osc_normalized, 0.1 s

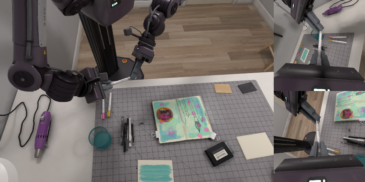R 385 -341 217, -1 63 -78, 82 -44 -36, 10. L 428 -245 216, 14 -77 -62, -68 38 -63, 12. Camera 656 -494 718, -30 36 -88, 76 65 1

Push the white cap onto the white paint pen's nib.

[0.000, 0.000, 0.000, 0.000, 0.000, 0.000, 1.00, -0.003, -0.011, -0.005, 0.022, -0.013, 0.018, 1.00]
